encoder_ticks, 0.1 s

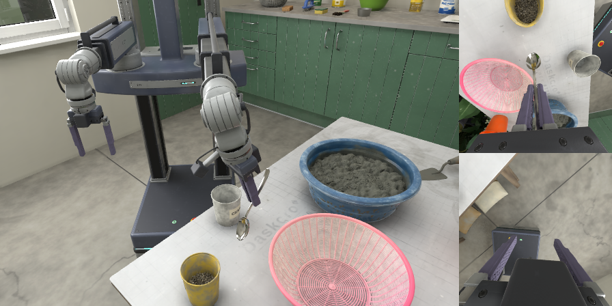R joints 0 2 22 0 -90 0, 474 -170 816, 0 0 -100, 0 -100 0, 80. L joints 3 157 158 -15 -97 116, 730 271 826, -14 25 -96, -87 -50 0, 8. Torso joints 565. Camera 1278 225 1288, -85 0 -53, 2 100 -4
2048,2,22,2048,1023,2048,80,2087,157,158,1879,940,3365,8,565

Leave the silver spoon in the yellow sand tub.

2048,3,22,2048,1023,2048,80,2050,170,171,1915,948,3405,0,565
